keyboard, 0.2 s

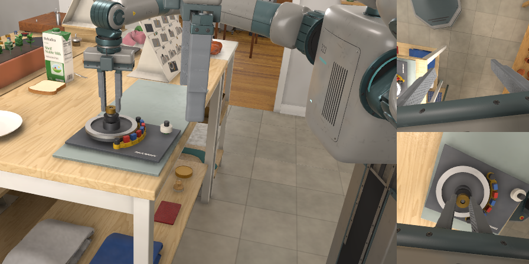R -218 460 1031, 0 100 0, 100 0 0, 29. L 4 212 544, 0 100 0, 9 0 -100, 128. Base. Camera 565, 3 45 89, 100 -7 0

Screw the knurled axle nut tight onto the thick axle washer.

R> z12
